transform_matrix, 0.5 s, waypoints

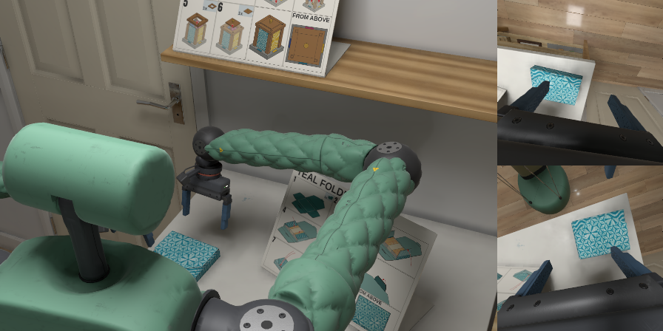R 723 122 958, -25 7 -97, 24 97 0, 110. L 624 289 948, 20 -5 -98, 24 97 0, 110. Base. Camera -503 -428 2065, 77 26 -58, 29 -96 -5
right matrix: -0.937 0.242 -0.250 0.723 0.233 0.970 0.066 0.122 0.259 0.004 -0.966 0.958; gripper: 0.110
left matrix: -0.949 0.241 0.202 0.624 0.236 0.970 -0.051 0.289 -0.209 -0.001 -0.978 0.948; gripper: 0.110
base: 0.000 0.000 0.000

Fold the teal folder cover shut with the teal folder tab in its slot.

done
